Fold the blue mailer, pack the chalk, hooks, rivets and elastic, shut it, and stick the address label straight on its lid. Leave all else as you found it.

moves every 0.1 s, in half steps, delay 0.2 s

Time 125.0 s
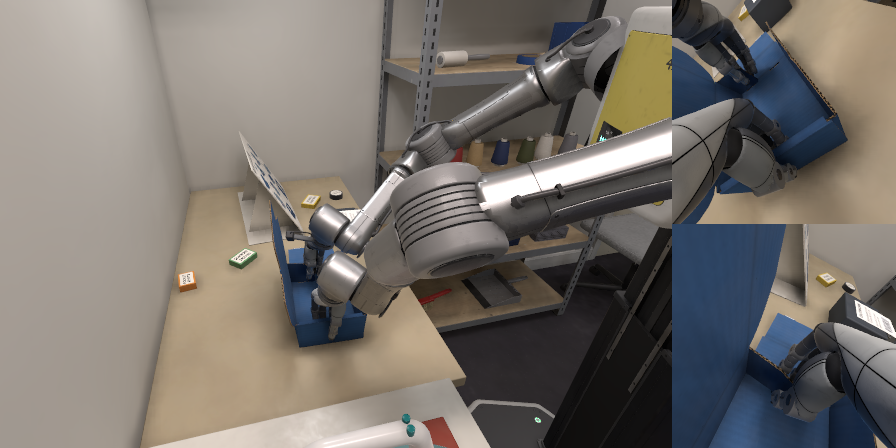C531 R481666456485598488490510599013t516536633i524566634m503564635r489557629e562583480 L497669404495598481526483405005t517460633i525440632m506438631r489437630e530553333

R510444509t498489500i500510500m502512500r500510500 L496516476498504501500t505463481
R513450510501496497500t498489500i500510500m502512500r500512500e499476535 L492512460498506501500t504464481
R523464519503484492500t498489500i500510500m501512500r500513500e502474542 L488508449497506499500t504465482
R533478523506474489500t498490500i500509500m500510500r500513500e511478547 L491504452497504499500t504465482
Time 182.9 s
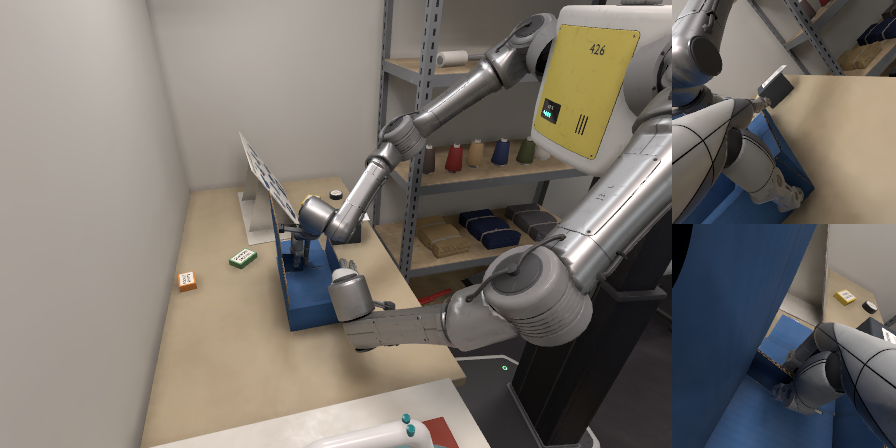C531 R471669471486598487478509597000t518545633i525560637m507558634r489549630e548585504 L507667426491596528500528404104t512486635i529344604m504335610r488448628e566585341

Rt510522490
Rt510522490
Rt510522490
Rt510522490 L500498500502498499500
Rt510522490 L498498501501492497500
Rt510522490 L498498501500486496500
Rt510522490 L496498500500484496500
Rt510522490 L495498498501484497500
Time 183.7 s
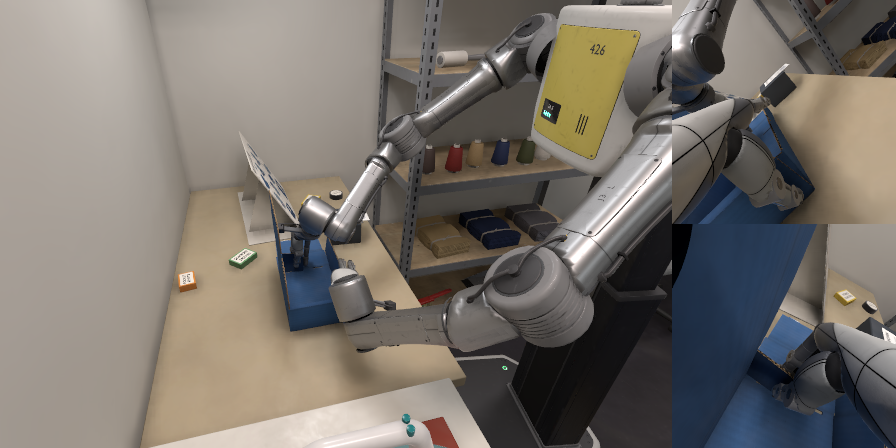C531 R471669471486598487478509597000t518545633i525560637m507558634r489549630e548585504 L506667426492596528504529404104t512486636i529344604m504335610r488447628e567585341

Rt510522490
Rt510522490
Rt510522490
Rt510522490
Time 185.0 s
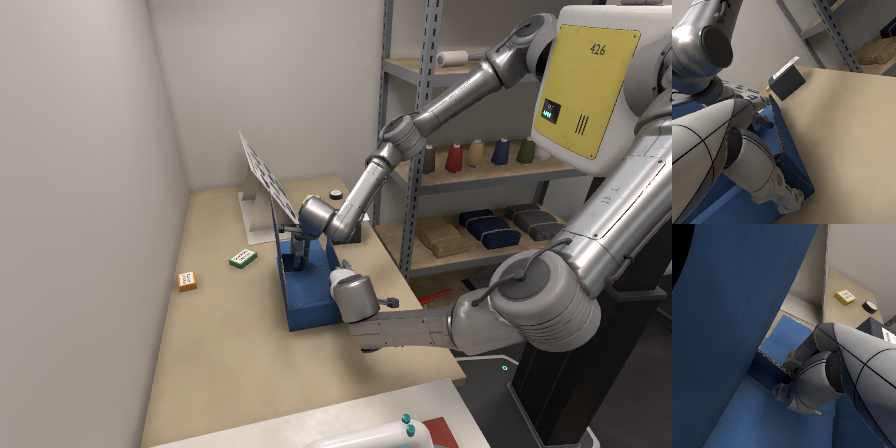C531 R471669470486598487478509597000t518545633i525560637m507558634r489549630e548585504 L506666426491596528513529405104t512488635i529344603m508368634r488426635e568585339

Rt510522490 Lm500519503
Rt510522490 Lm499519502
Rt510522490 Lm499519501
Rt510522490
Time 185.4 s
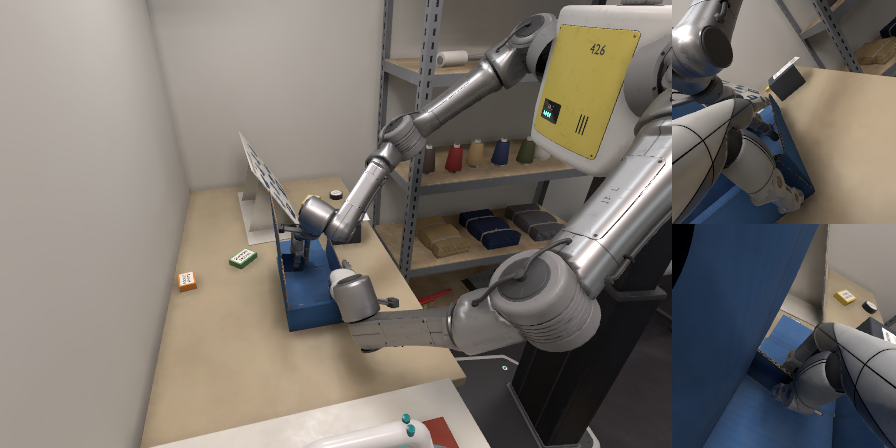C531 R471669470486598487478509597000t518545633i525560637m507558634r489549630e548585504 L506666426491596528513529405104t512488635i529344603m508390640r488426635e568585339

Rt510522490
Rt510522490
Rt510522490
Rt510522490 L503500501498506501500
Rt510522490 L503500503498510501500
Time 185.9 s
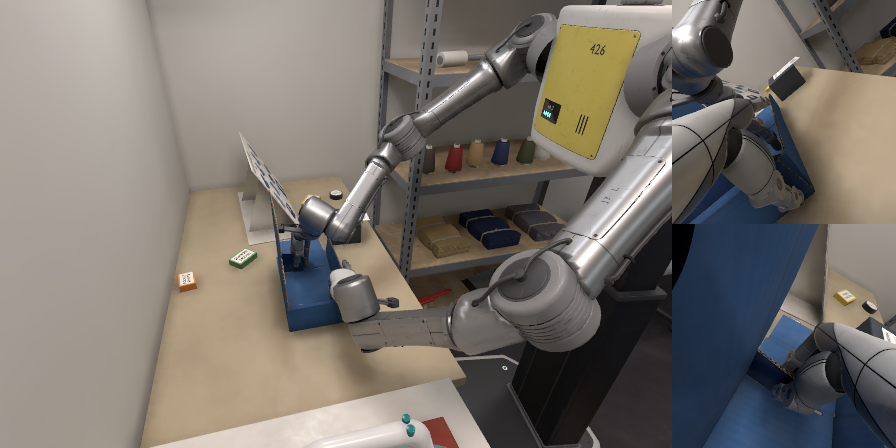C531 R471669470486598487478509597000t518545633i525560637m507558634r489549630e548585504 L506666426491596528513529405096t512488635i529344603m507409641r488426635e568585339

Rt510522490 L505498502498512501500
Rt510522490 L505498502497512503500
Rt510522490 L503498503497512503500
Rt510522490 L503498503497510503500
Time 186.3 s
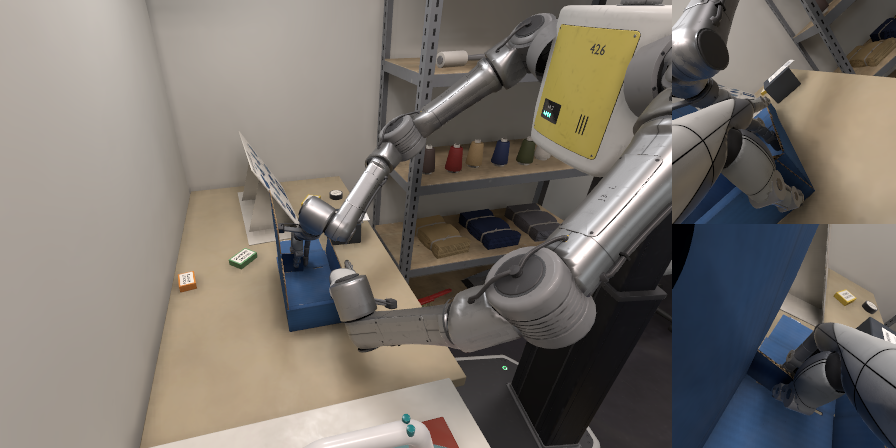C531 R471669470486598487478509597000t518545633i525560637m507558634r489549630e548585504 L506666426492596527507528404096t512488635i529344603m507409641r488427635e567584340

Rt510522490 L503498503498506501500m500515497
Rt510522490
Rt510522490 Lm500518496r500499500
Rt510522490 Lm499512495
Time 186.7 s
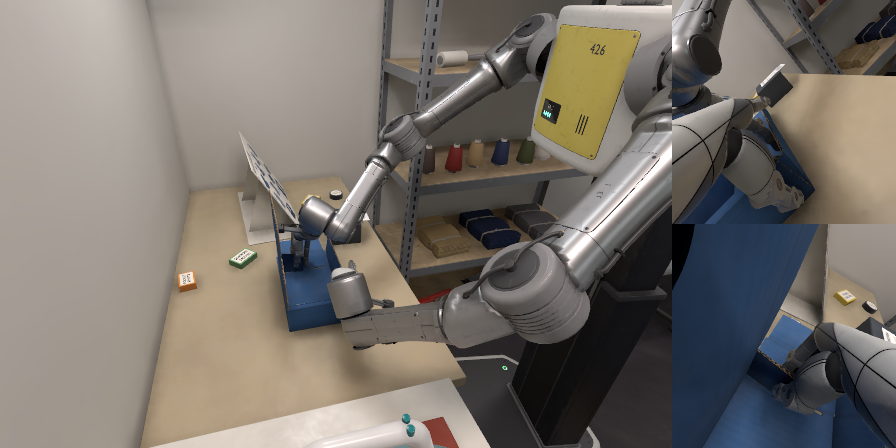C531 R471669470486598487478509597000t518545633i525560637m507558634r489549630e548585504 L506666426492596526499526404094t512489635i529344603m507413640r488427635e565583341

Rt510522490 Lm499512495
Rt510522490 Lm499508495
Rt510522490 Lm500505496
Rt510522490 Lm500500498
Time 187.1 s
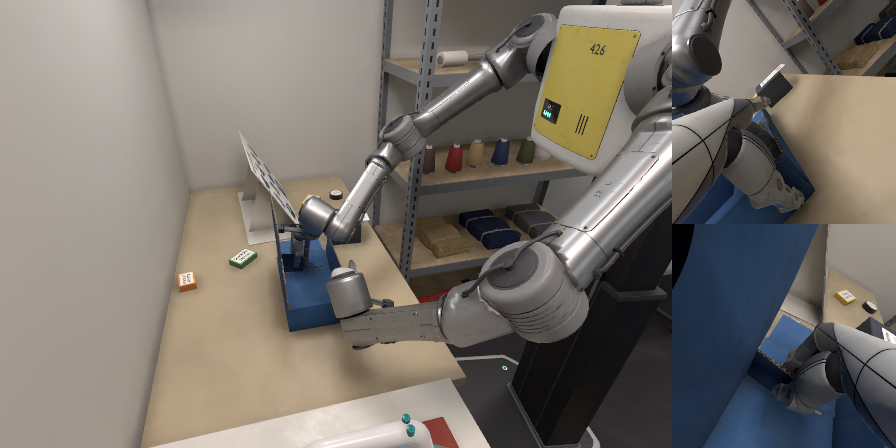C531 R471669470486598487478509597000t518545633i525560637m507558634r489549630e548585504 L507666426492596526499526404086t512489635i529344603m506429635r488426635e565583342

Rt510522490 L502500499m501495501
Rt510522490 Li499511512m501490504
Rt510522490 Lm501491504
Rt510522490 Li499513512m500494503
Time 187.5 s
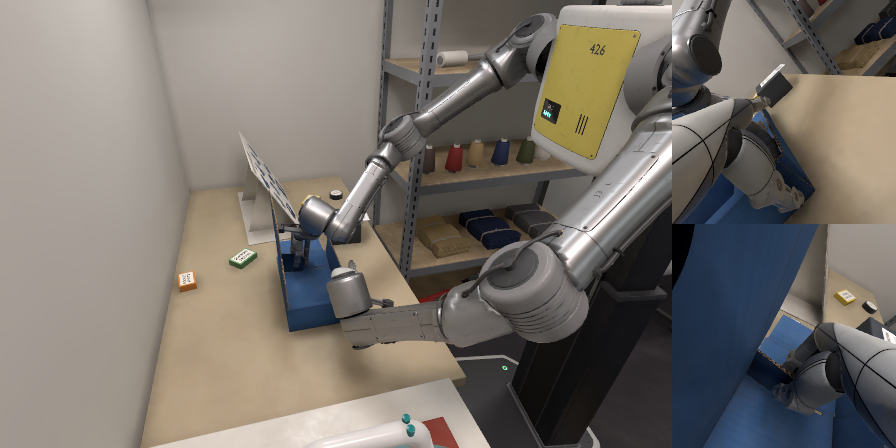C531 R471669470486598487478509597000t518545633i525560637m507558634r489549630e548585504 L507666426492596526500526404085t512489635i529344603m506431633r488426635e565583342

Rt510522490 Li500514511m500500502
Rt510522490 Li501515510m499506501
Rt510522490 Li501516509m499512498
Rt509522490 Li500516508m499512497
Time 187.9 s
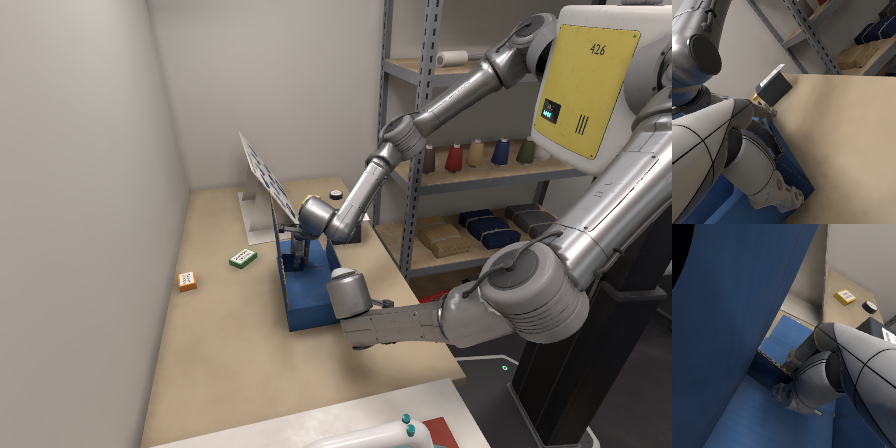C531 R471669470486598487478509597000t518545633i525560637m507558634r489549630e548585504 L507666426492596526500526404080t512488635i528363622m507421637r488426635e565583342

Rt509522490m499490495 Lt500497500i499517507m500507498
Rt509522490 Lt500496500i499513504m500502499
Rt509522490 Lt499496500i499510503m500501500
Rt510522490 Lt499497500i499509502
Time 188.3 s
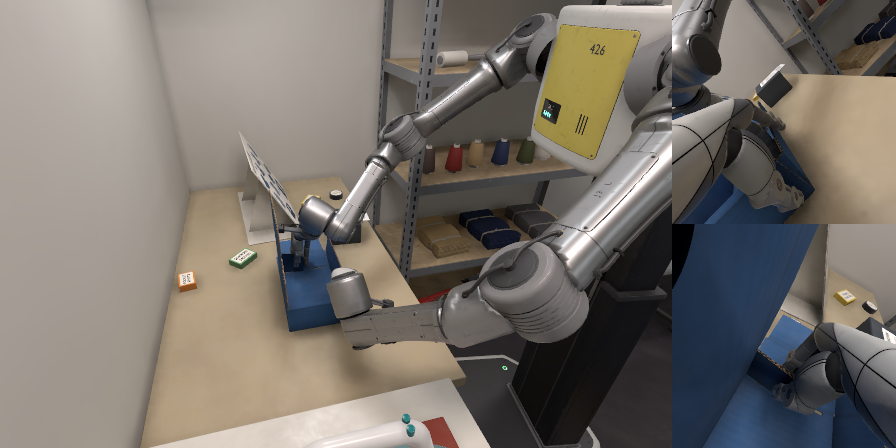C531 R471669471486598487478509597000t518545633i525560637m507558634r489549630e548585504 L507666426492596526499526404063t512488635i528387635m506431636r488426635e565583342

Rt510522490
Rt510522490
Rt509522490 Li499494498
Rt509522490 Li499508501
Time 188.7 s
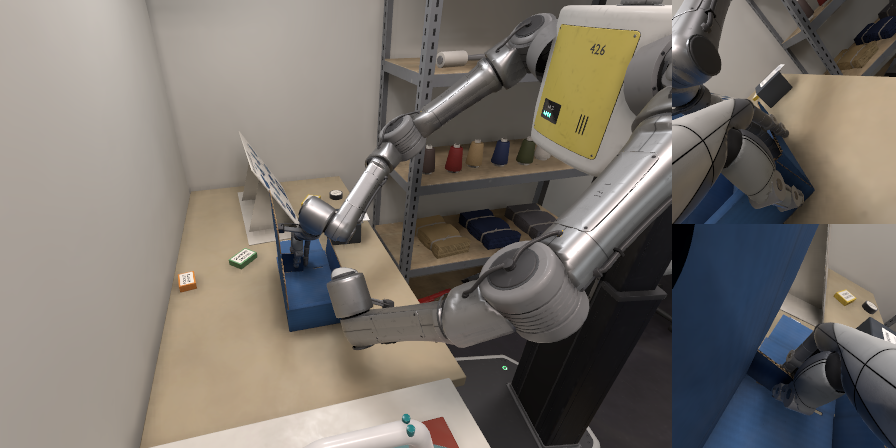C531 R471669470486598487478509597000t518545633i525560637m506558634r489549630e548585504 L507666426492596526499526403058t512488635i527399638m506430637r488426635e565583342

Rt509522490 Li499512501
Rt509522490
Rt509522490 Li500502500
Rt509522490m499491495 Li500497500m500502499
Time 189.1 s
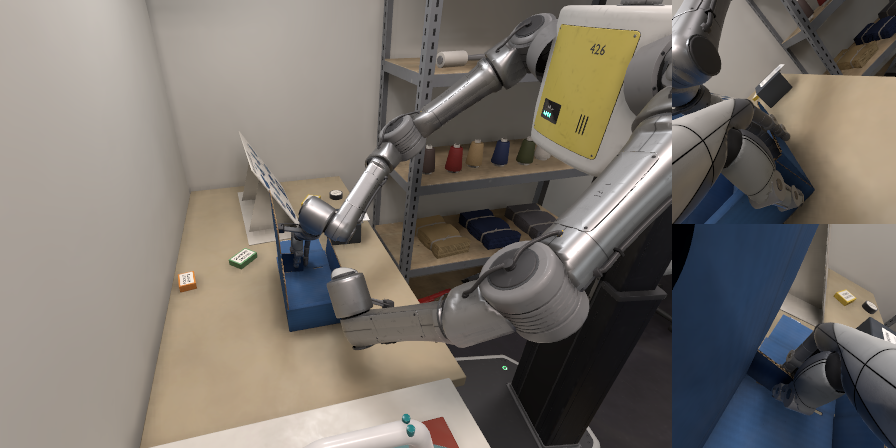C531 R471669470486598487478509597000t518545633i525560637m506558634r489549630e548585504 L507666426492596526499526403054t512488635i527406638m506430637r488426635e565583342

Rt509522490
Rt509522490
Rt509522490
Rt509522490
Rt509522490
Rt509522490
Rt509522490
Rt509522490 L501498502
Rt509522490 L499498503497496499500
Rt509522490 L498498505494492496500
Rt509522490 L497498503492492497500
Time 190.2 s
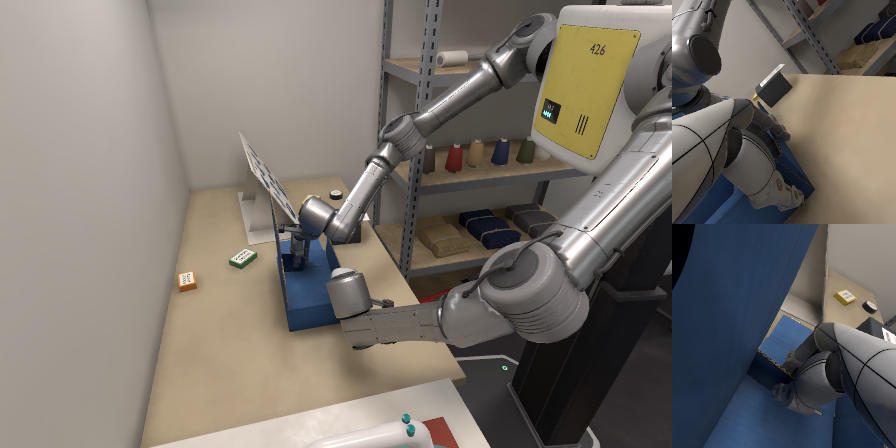C531 R471669470486598487478509597000t518545633i525560637m506558634r489549630e548585504 L507666426492596526500526403054t512488636i527404638m506430636r488426635e565583342

Rt509522490 L497498503492492497500
Rt509522490m500491496 L499498503494492496500
Rt509522490 L499498503495494498500
Rt509522490 L499498503496496500500
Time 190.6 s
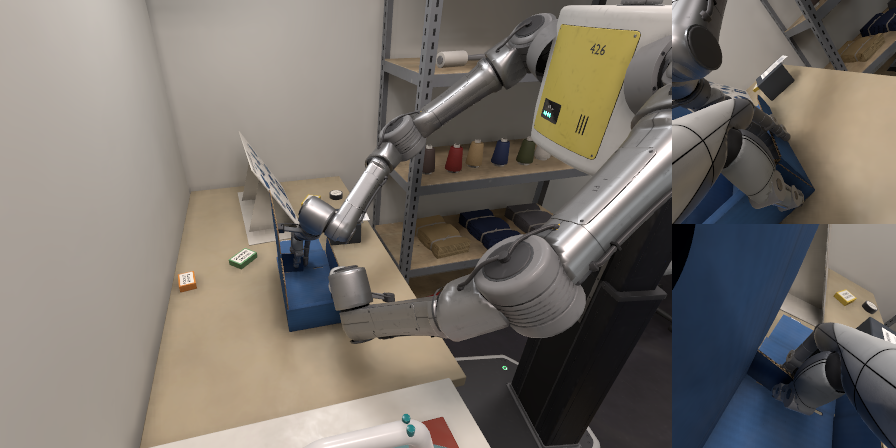C531 R471669470486598487478509597000t518545633i525560637m506558634r489549630e548585504 L506666426493598520506521402054t512488636i527405638m506431636r488426635e563581341

Rt509522490
Rt509522490
Rt509522490
Rt509522490 L501498502499500498500
Rt509522490r500499500 L499498503497498497500
Rt509522490 L497498503495496498500
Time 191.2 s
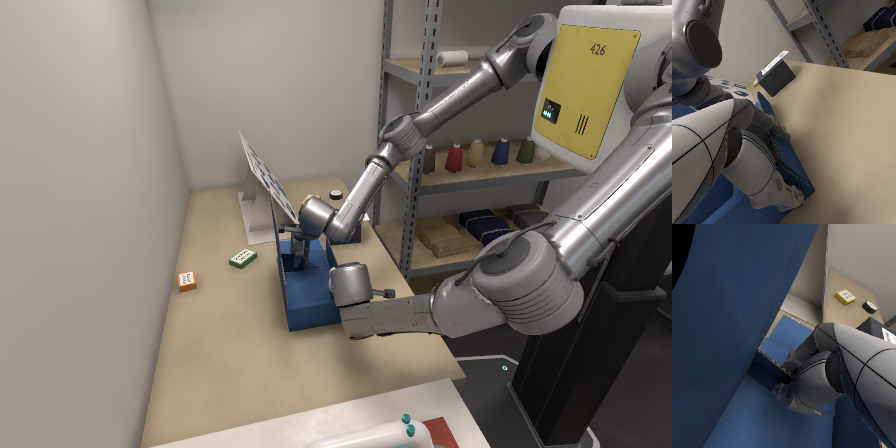C531 R471669470486598487478509597000t518545633i525560637m506558634r489549630e548585504 L506666426493598518509519402054t512488636i527405638m506431636r488426635e562579341

Rt509522490 L497498503495496498500
Rt509522490 L497498503494496496500
Rt509522490 L497498503494494496500
Rt509522490 L497498503495496498500
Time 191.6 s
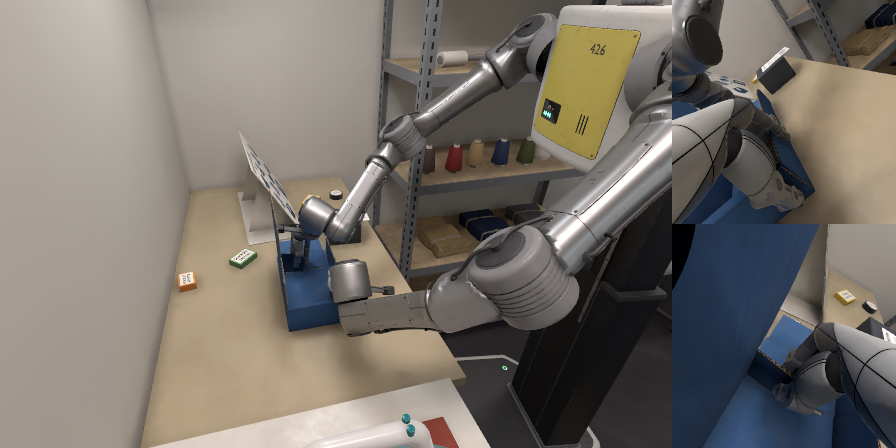C531 R471669470486598487478509597000t518545633i525560637m506558634r489548630e548585504 L505666427495599515511516402054t512489636i527405638m506431636r488426635e560577342

Rt509522490
Rt509522490
Rt509522490 L501500502
Rt509522490i497483494
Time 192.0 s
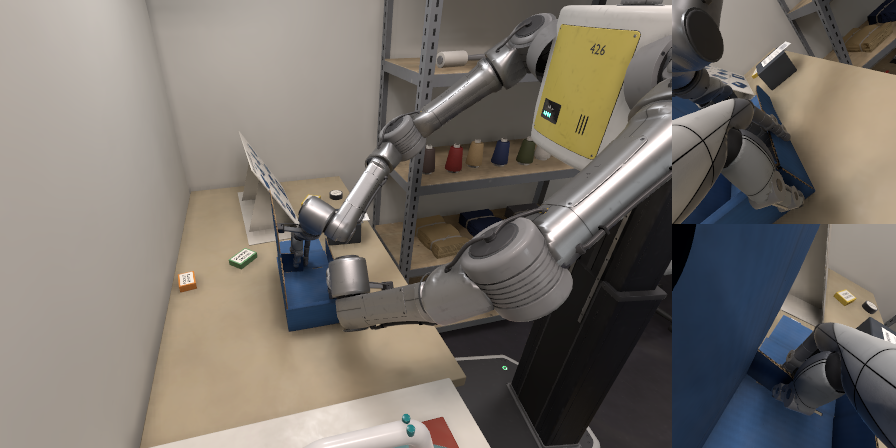C531 R471669470486598487478509597000t518545633i525560637m506558634r489548630e548585504 L505666427496599512513513402055t512489635i527405638m506431636r488426635e558575343

Rt509522490 Lm500512498r501509496
Rt509522490 Lm500516492r500517495
Rt509522490i496483493 Lm500513493r500516494
Rt509522490 Lt501495500i499501500m500502497r500515493
Rt509522490 Li499502500m500495502r501511493
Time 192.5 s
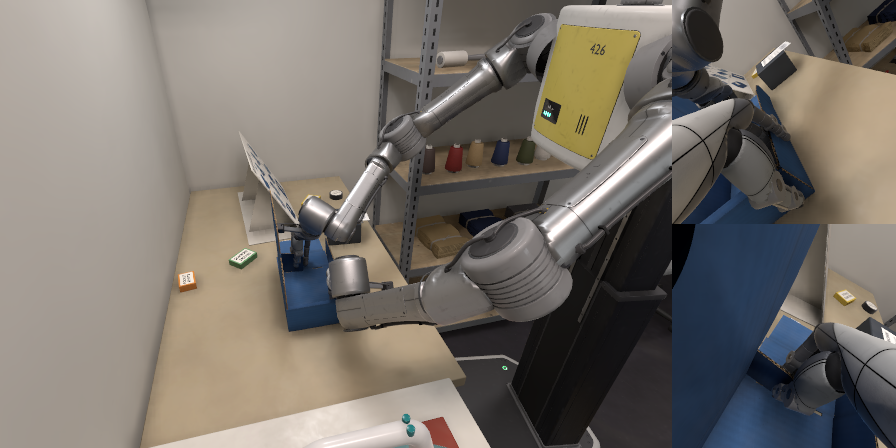C531 R471669471486598487478509597000t518545633i526559637m506558634r489548630e548585504 L505666427496599512513513402049t512489635i527405638m506443632r488439631e558575343

Rt509522490 L501498502i499502500m500494503r501508494
Rt509522490 Lt501496500m500506497r500509493
Rt509522490
Rt509522490
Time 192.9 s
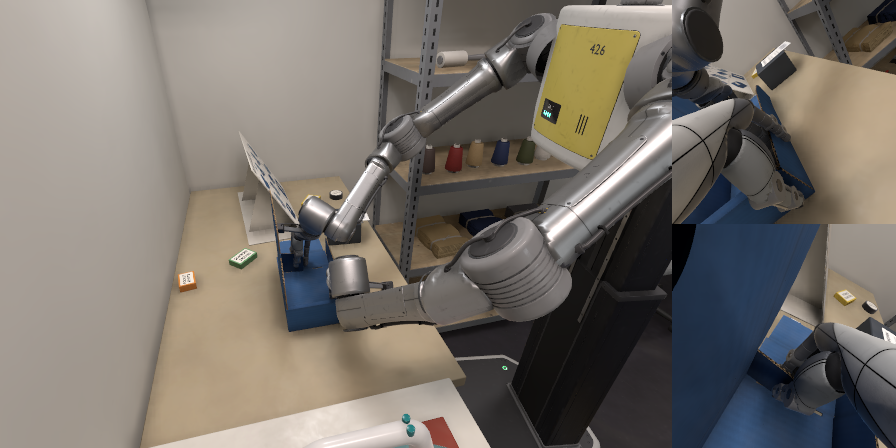C531 R471669471486598487478509597000t518545633i525560637m506558634r489548630e548585504 L505666427496599512513512402051t512490635i527406638m506439633r489451623e558575343

Rt509522490
Rt509522490
Rt509522490
Rt509522490
Rt509522490 L501498502497498499500
Rt509522490 L501500502493498499500
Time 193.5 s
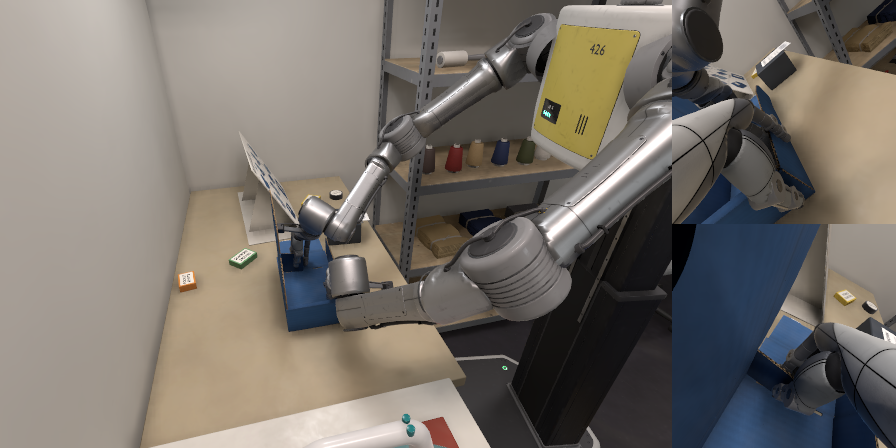C531 R471669471486598487478509597000t518545633i525560637m506558634r489548630e548585504 L505666427496599512513512402047t512490635i527407638m506448628r487455621e558575343

Rt509522490 L501500502490500497500
Rt509522490 L501500502490500497500
Rt509522490 L503500501488500498500
Rt509522490 L502500499488500498500
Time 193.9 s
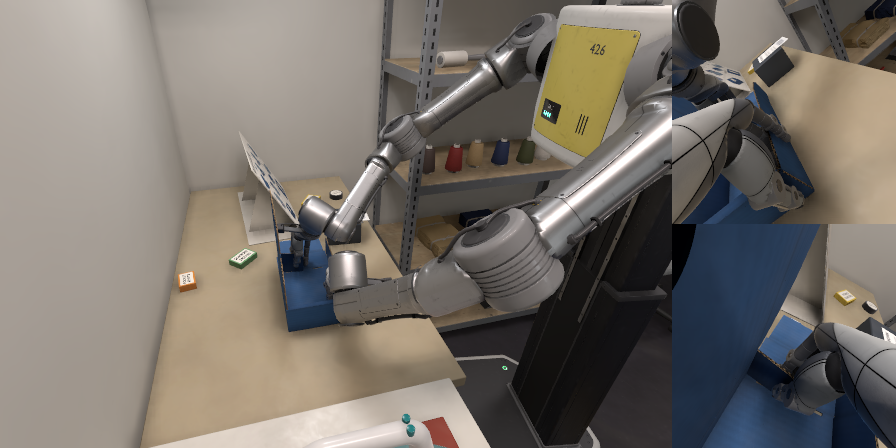C531 R471669470486598487478509597000t518545633i525560637m506558634r489548630e548585504 L505667427498600507513507401046t512490635i527407638m506448628r488455620e555573345

Rt509522490 L500500500490500497500m500501499r501500499
Rt508522490 Lm500505497
Rt508522490 Lm499507495r500500498
Rt508522490 L502500499r500500499
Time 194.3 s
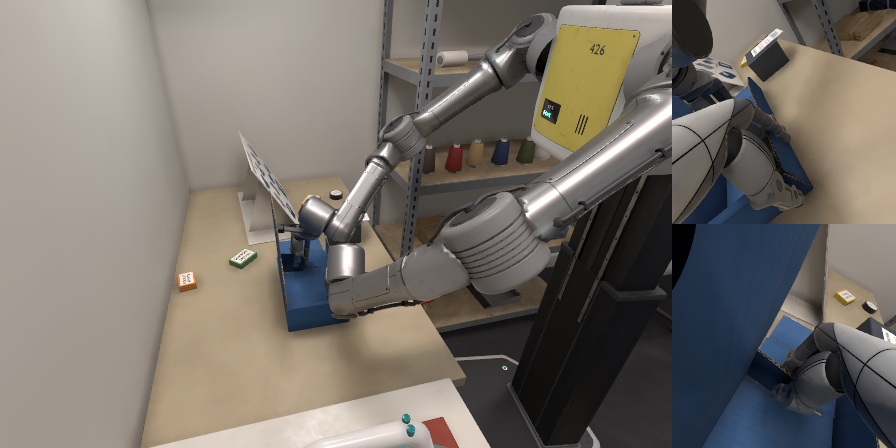C531 R471669471486598487478509597000t518545633i525560637m506558634r489548630e548585504 L505667427499600500513500401045t512488635i527407638m506449628r488455620e552568347

Rt508522490
Rt508522490 Lm500502499r500500501
Rt508522490
Rt508522490 Lt503480499
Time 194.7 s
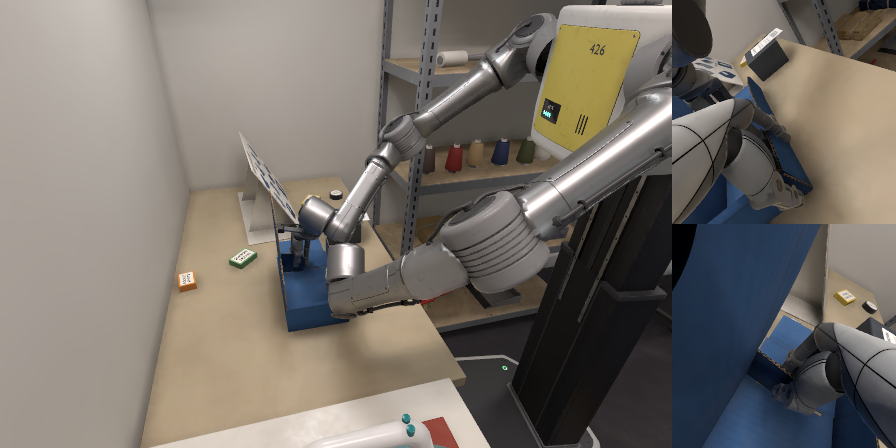C531 R471669471486598487478509597000t518545633i525560637m506558634r489548630e548585504 L505667427499600500513500401043t512488635i527407638m505452625r488455619e551568348

Rt508522490 Lt504476499
Rt508522490
Rt508522490 Lt503482499i499502500m500503498
Rt508522490 Li498502500
Rt508522490
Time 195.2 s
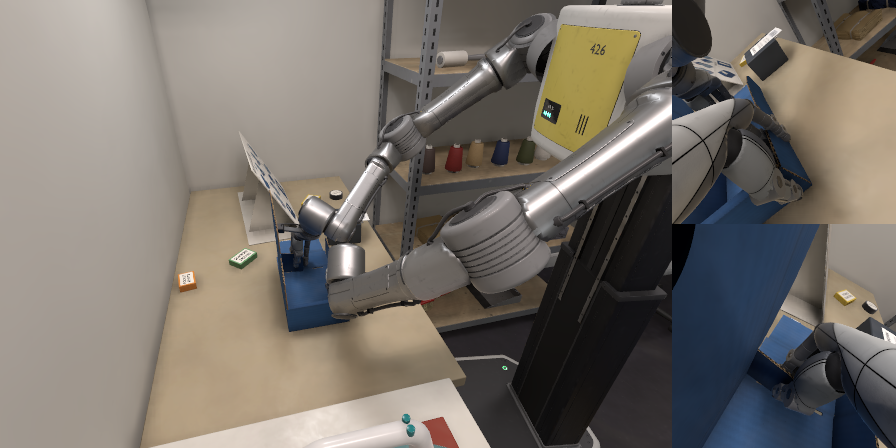C531 R471669470486598487478509597000t518545633i526560637m506558634r489548630e548585504 L505667426499600500513500401037t513482636i527406638m505452626r488455619e551568347

Rt508522490 Li499501500m501503498
Rt508522490
Rt508522490
Rt508522490
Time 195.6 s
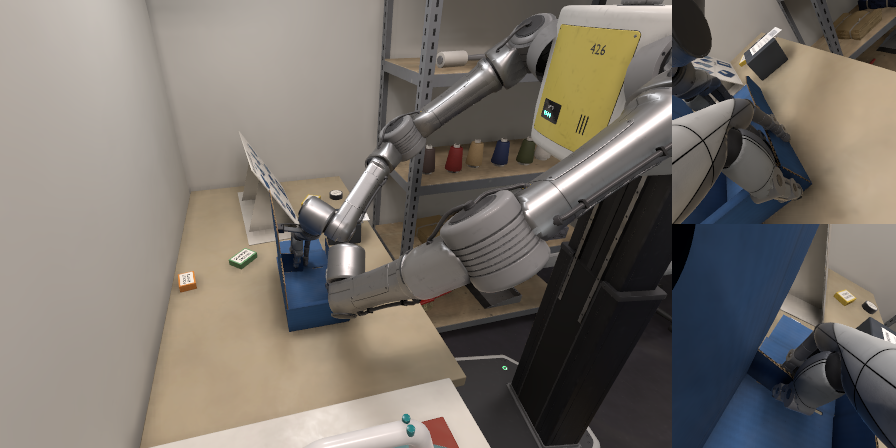C531 R471669470486598487478509597000t518545633i525560637m506558634r489548630e548585504 L505667426499600499513500401036t513481636i527406638m505452626r488455619e551567348

Rt508522490
Rt508522490
Rt508522490
Rt508522490 L500498504
Rt508522490 L501498502i497500500
Rt508522490 L500498500
Rt508522490 L501498497
Rt508522490 L501498497
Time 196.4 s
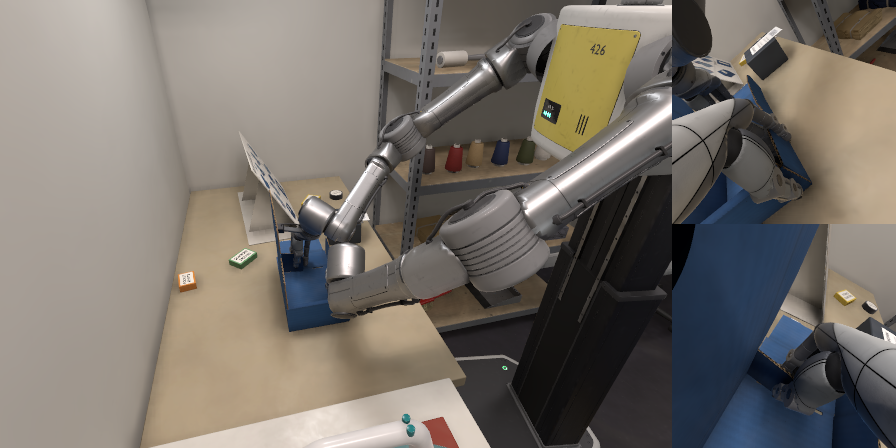C531 R471669470486598487478509597000t518545633i525560637m506558634r489548630e548585504 L505667426499600499513499401036t513481636i529405638m506452626r488455619e551567348

Rt508522490
Rt508522490
Rt508522490
Rt508522490 L500500500
Rt508522490
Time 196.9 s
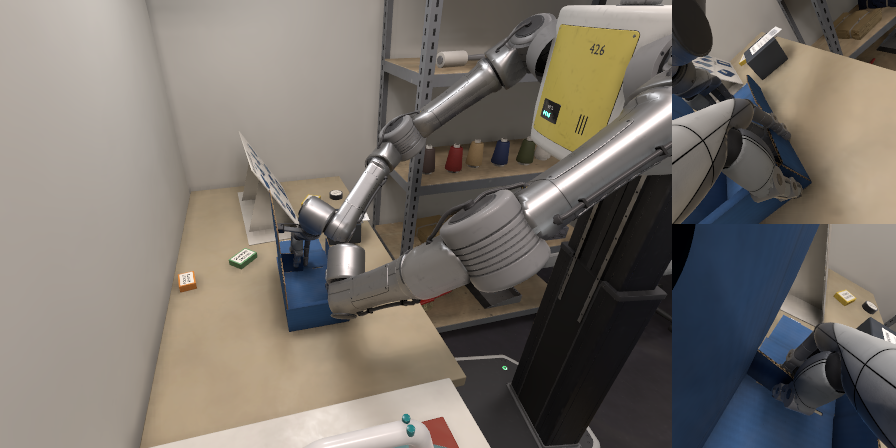C531 R471669471486598487478509597000t518545633i525560637m506558634r489548630e548585504 L505667425499600499513499401036t513480636i529404638m507452626r488455619e551567347

Rt508522490
Rt508522490 Lt506469495
Rt508522490 Lt506468494
Rt508522490
Rt508522490 Lt505472494i496506501
Rt508522490
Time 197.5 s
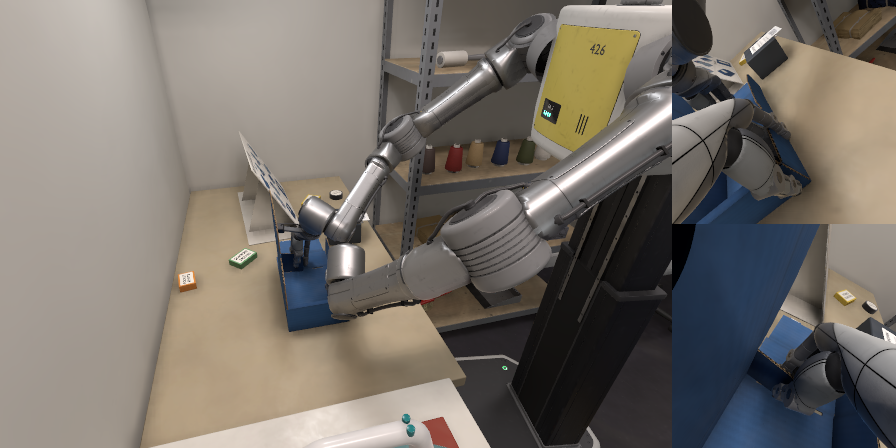C531 R471669470486598487478509597000t518545633i525560637m506558634r489548630e548585504 L505667425499600499513499401034t514477637i529402638m507452626r488455619e551567347

Rt508522490 Li496507501m499502499
Rt508522490
Rt508522490
Rt508522490 L500498504502498499500
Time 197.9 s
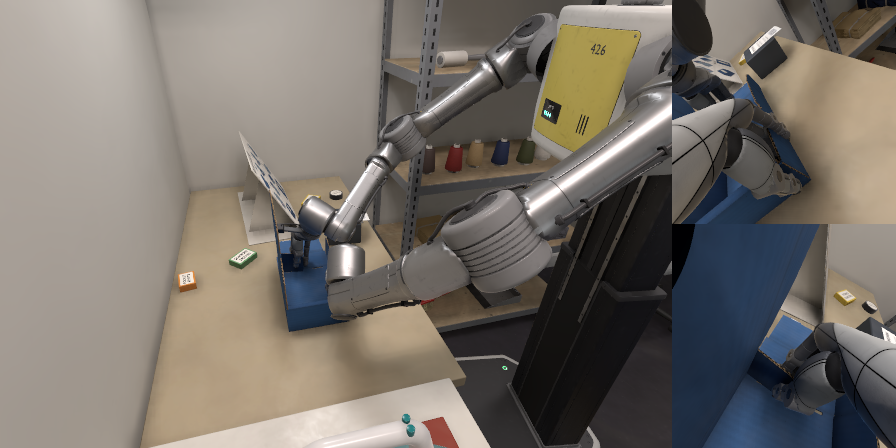C531 R471669470486598487478509597000t518545633i525560637m506558634r489548630e548585504 L505667425499600499513499401033t514476637i529401638m506452626r488455619e551567347

Rt508522490 Lr501502499
Rt508522490
Rt508522490 Li498504501r501503498
Rt508522490 Lr500504498
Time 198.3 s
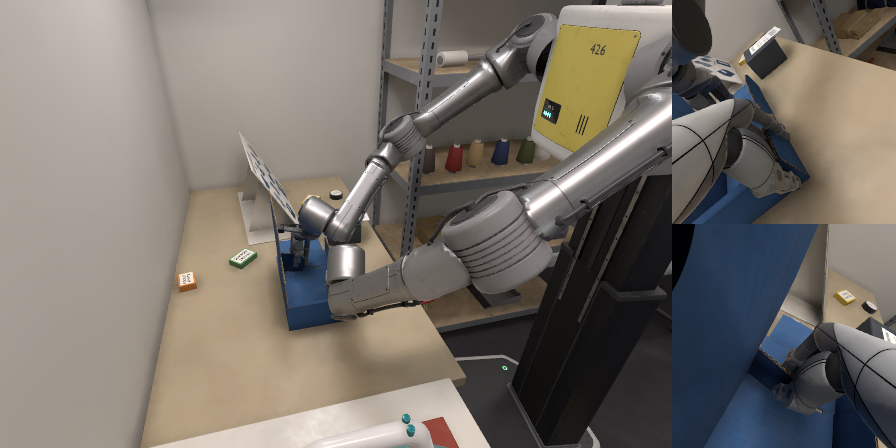C531 R471669471486598487478509597000t518545633i526560637m506558634r489548630e548585504 L505667425499600499513499401029t515472637i527403638m506452626r488454620e551567347

Rt508522490 Lt507464488i498505500m500509491r499511490
Rt508522490 Lt507462487m500510490r499512489
Rt508522490 Lm500509492
Rt508522490 Li498502501r500511491
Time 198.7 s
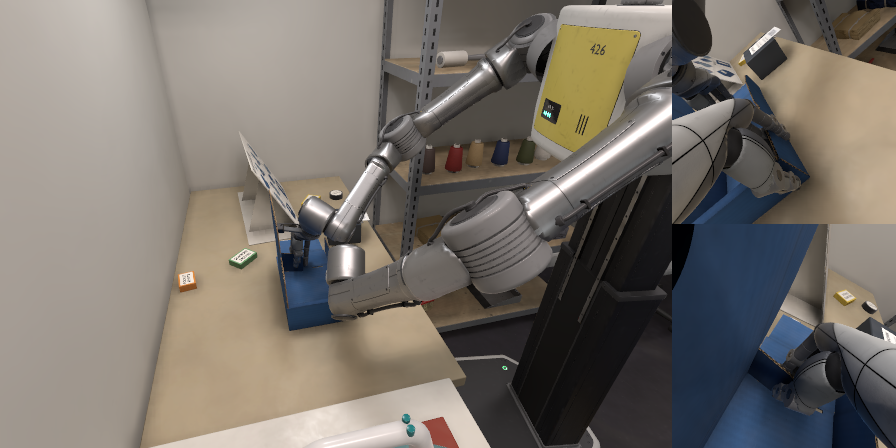C531 R471669471486598488478509597000t518545633i526560637m506558634r489548630e548585504 L505667425499600499513499401028t515472636i527403638m505453625r489455619e551567347

Rt508522490
Rt508522490 Li498502500
Rt508522490
Rt508522490
Rt508522490
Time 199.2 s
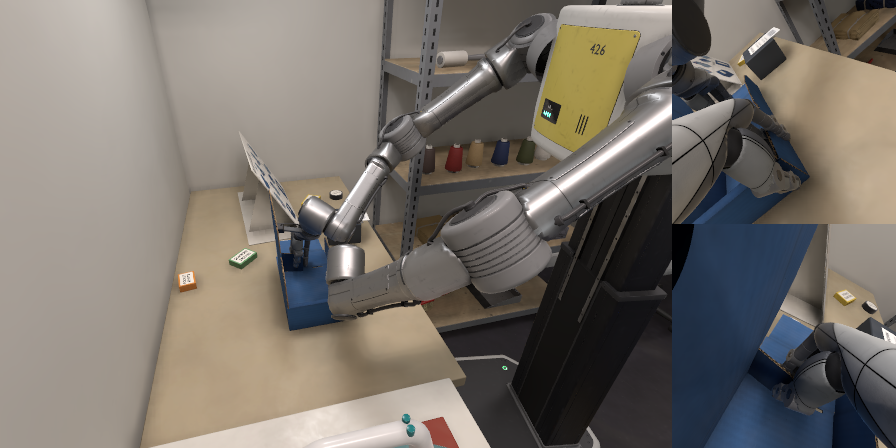C531 R471669471486598487478509597000t518545633i526560637m506558634r489548630e548585504 L506667425499600499512499401027t515472636i527404638m505453624r489455619e551567347

Rt508522490
Rt508522490
Rt508522490
Rt508522490
Rt508522490 L498500505
Rt508522490 L498504505500496500500
Rt508522490 L498508505498496501500
Rt508522490 L497512503497498499500
Rt508522490 L499516503
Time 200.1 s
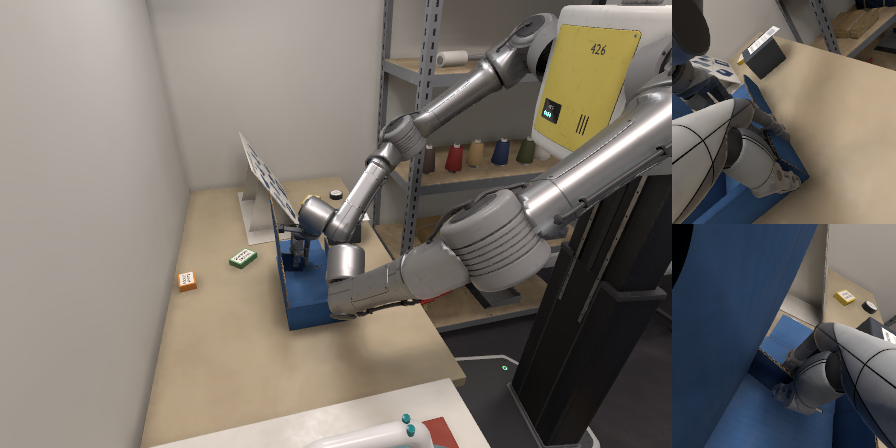C531 R471669471486598487478509597000t518545633i526560637m506558634r489548630e548585504 L506667425499600498512498401027t515472636i527405638m505453624r489455619e551567347

Rt508522490 L499520503499496498500
Rt508522490 L499524503497496499500
Rt508522490 L499528503
Rt508522490 L498528501499496498500
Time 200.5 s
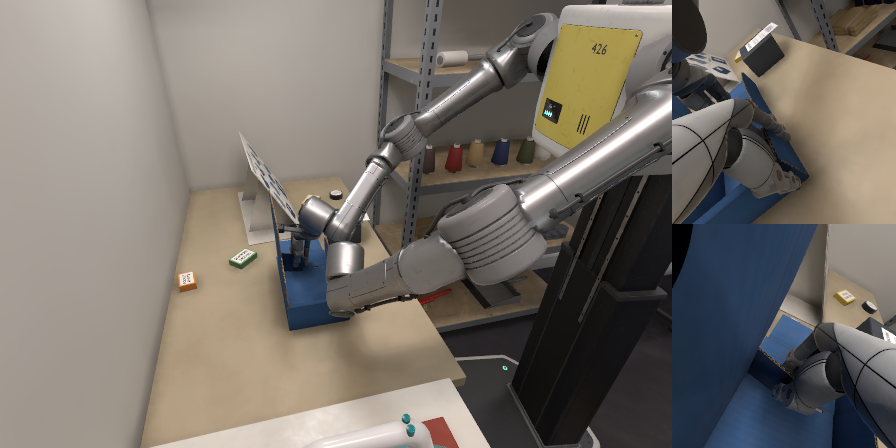C531 R471669471486598487478509597000t518546633i526560637m506558634r489548630e548584503 L505668425500600495512495401027t515473636i527405638m505453623r489456617e550566349

Rt508522490
Rt508522490 L499524498
Rt508522490
Rt508522490
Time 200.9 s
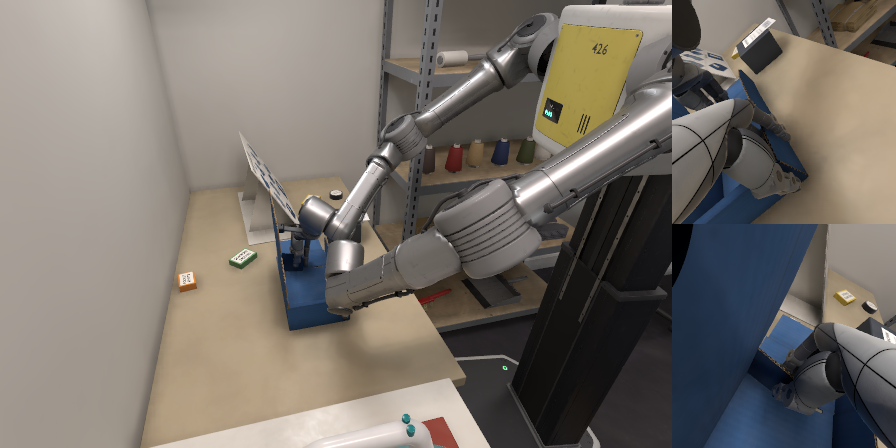C531 R471669471486598487478509597000t518546633i526560637m506558634r489548630e548584503 L505669425500600493512493401027t514474636i527405638m505454621r489457616e549566351

Rt508522490
Rt508522490
Rt508522490 L499518498t502488498i498490497m501480514r500477516
Rt508522490 L500508496i498492497
Rt508522490m500492496 L502498499506498500500i497496498r500481511
Rt508522490 L500492500504500500500i497502499
Rt508522490 L500492500504502500500i498505500
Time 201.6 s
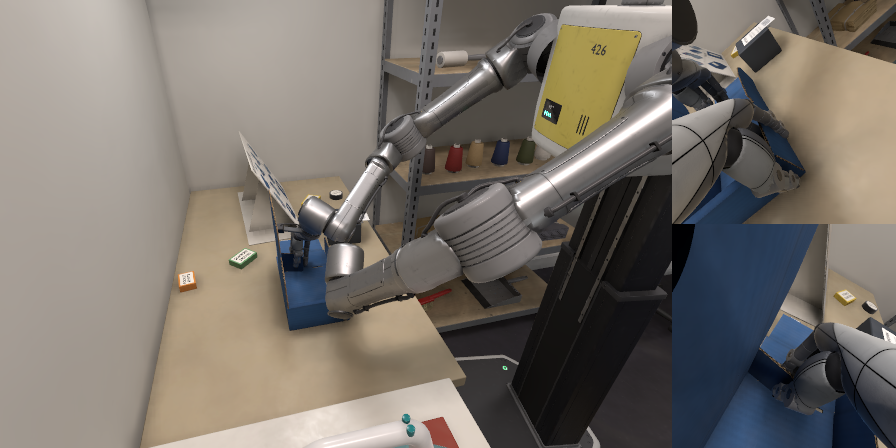C531 R471669470486598488478509597000t518545633i526560637m506557634r489548630e548585503 L505670424500600494513494401036t515470636i527399636m506436634r489437631e549566350

Rt508522490 L501494497507502501500i498506500
Rt508522490 L502496495507502501500t501493498i498507500
Rt508522490i496482493 L502496495506502500500
Rt508522490 L502496495504502500500t501495499i499507501
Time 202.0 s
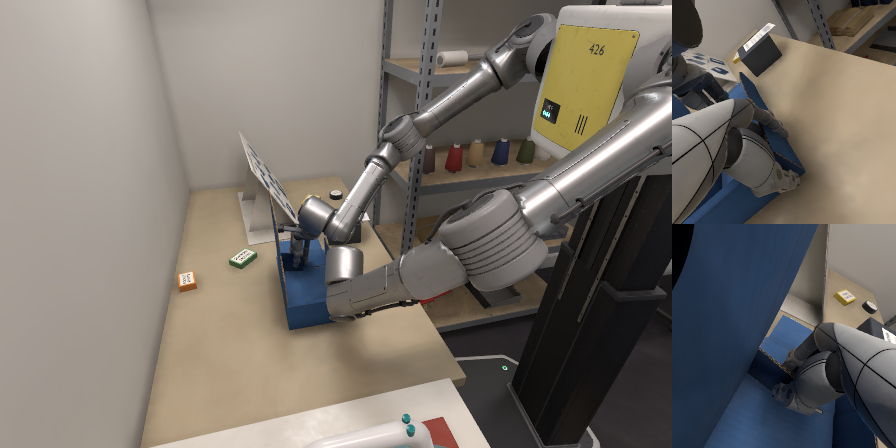C531 R471669471486598487478509597000t518545633i525560637m506558634r489548630e548585504 L505669423499600497510497401035t515468636i526401635m506434635r489435631e551568348

Rt508522490 L502496495505502502500t501497499i499507500
Rt508522490i498483494r500501500 L502496495505504502500
Rt508522490 L504498494504504500500i499505500
Rt508522490 L503498497t500498499i499506500
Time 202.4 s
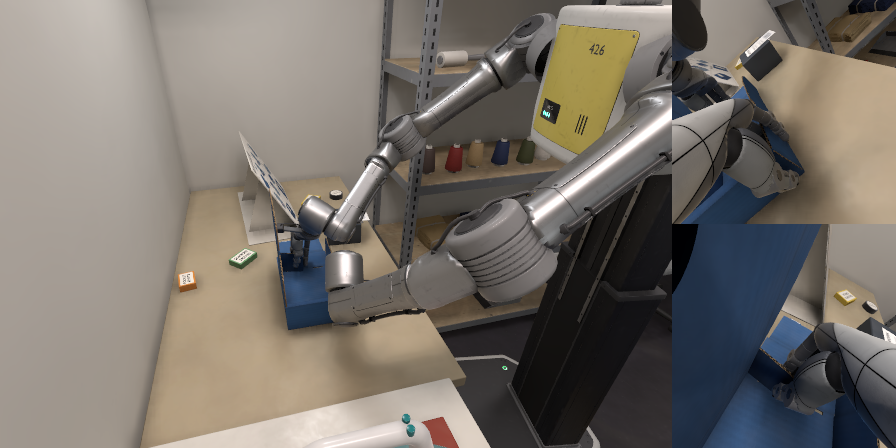C531 R471669470486598487478509597000t518546633i524560637m506558634r489548630e548585504 L506669422499600501508501400031t515468635i526407635m506433636r489435631e553570346

Rt508522490 Li499506500
Rt508522490 Li499505500
Rt508522490 Lt500499500i499505501
Rt508522490 Li499505500
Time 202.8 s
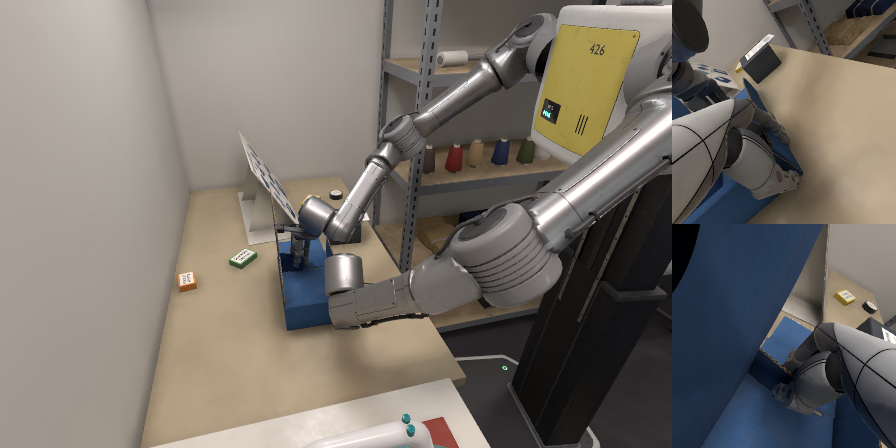C531 R471669471486598487478509597000t518545633i524560637m506558634r489548630e548585504 L506668422498600503506503400029t516468635i526413635m506433636r489435631e554571345

Rt508522490 Li499505500
Rt508522490 Li500506500
Rt508522490
Rt508522490 Li500506500
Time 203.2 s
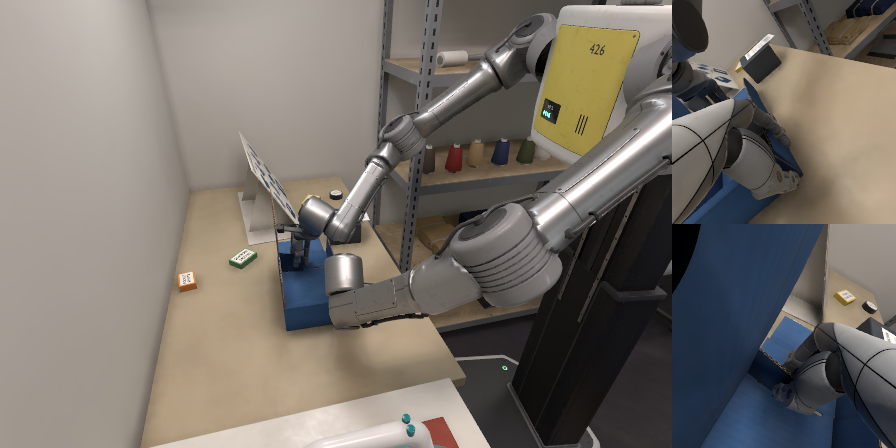C531 R471669471486598487478509597000t518545633i524560637m506558634r489548630e548585504 L506668422498600502506503400027t515469635i525417636m506433636r489435631e554571345

Rt508522490 Li499507500
Rt508522490 Li499507500
Rt508522490 Li499507499
Rt508522490 Li499508499
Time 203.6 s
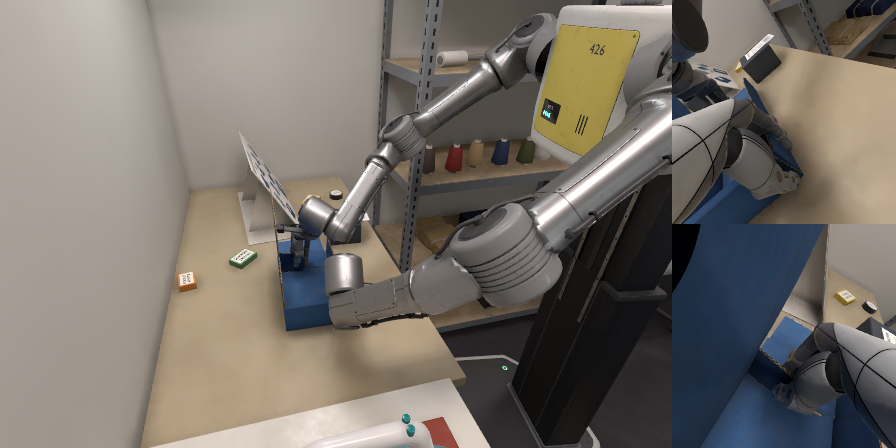C531 R471669471486598487478509597000t518545633i524560637m506558634r489548630e548585504 L506668422498600502506503400025t515469635i526423636m506433636r489435631e554571345

Rt508522490 Li499508499
Rt508522490
Rt508522490 L498498496504498498500i500507500
Rt508522490 L493498492507496497500
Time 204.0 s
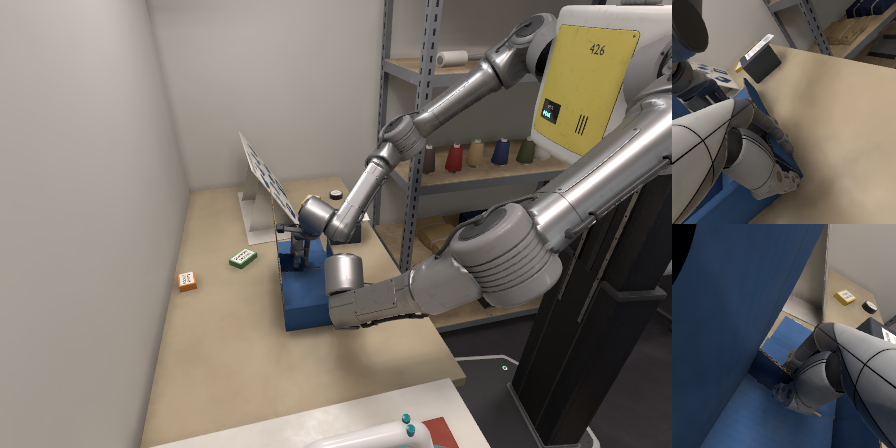C531 R471669471486598487478509597000t518545633i524560637m506558634r489548630e548585504 L506668422499600502506503400022t515469635i525428636m506434635r489435631e554571345

Rt508522490 L490498491509496496500i499507499
Rt508522490 L495498493508498499500i499508499
Rt508522490 L501498497507498501500i499507499
Rt508522490 L502498499507498501500i499507500
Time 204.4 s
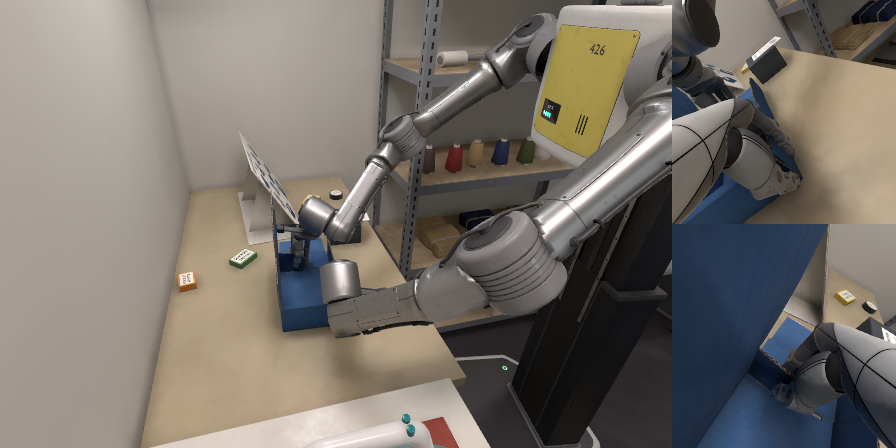C531 R471669470486598487478509597000t518545633i524560637m506558634r489548630e548585504 L504668420500600508508507401021t515470635i526434636m506433636r489435631e556573344

Rt508522490 L502498499505500502500i499506500
Rt508522490 L504498498505500502500i499508499
Rt508522490 L502498499504500500500t502481495i498509496m500505498r500502500
Rt508522490 L502498499t504466487i497515492m500509496r500504499
